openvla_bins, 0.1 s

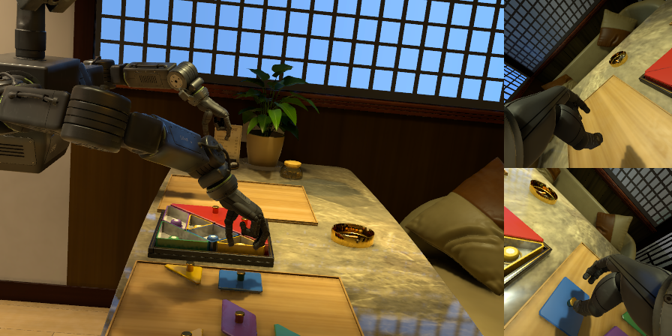R -17 153 1269, -9 97 24, 100 8 5, 38, tips 13 14 105, 20 65 106, 6 65 105, -8 34 56, -18 33 50. L -101 -90 1788, 0 97 23, -100 1 -2, 25, tips 12 -13 104, 13 -66 105, 5 -37 62, -8 -34 55, -18 -33 50. Base. Camera 539, 10 -97 -23

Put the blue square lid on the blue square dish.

128 136 129 128 128 128 120 128 128 128 128 128 128 128 128 128 128 128 128 128 128 128 128 128 128 128 128 128 78 128 128 128 128 128 128 128 128 128 128 128 128 128 128 128 128 128 128
